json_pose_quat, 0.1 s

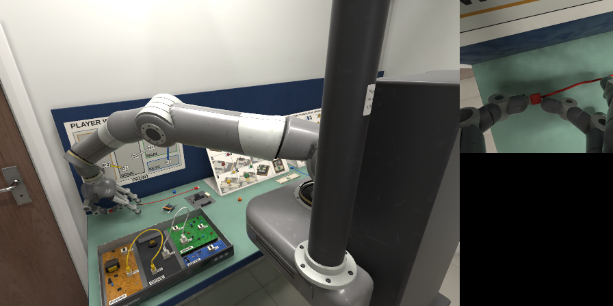R 683 470 851, 25 -10 -96, -26 -97 3, 17, tips 0 -24 159, 30 101 174, 0 16 160, -30 104 172. Base. Camera -227 402 1380, 82 -44 -37, -49 -87 -5
{"arm": {"position": [0.683, 0.470, 0.851], "rotation": [0.034, 0.983, -0.127, 0.130], "gripper": 0.017, "thumb": [0.000, -0.024, 0.159], "index": [0.030, 0.101, 0.174], "middle": [0.000, 0.016, 0.160], "ring": [-0.030, 0.104, 0.172]}, "base": [0.000, 0.000, 0.000]}

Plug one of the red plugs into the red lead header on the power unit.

{"arm": {"position": [0.682, 0.470, 0.857], "gripper": 0.002, "thumb": [0.000, -0.019, 0.156], "index": [0.030, 0.102, 0.173], "middle": [0.000, 0.011, 0.158], "ring": [-0.030, 0.102, 0.173]}}
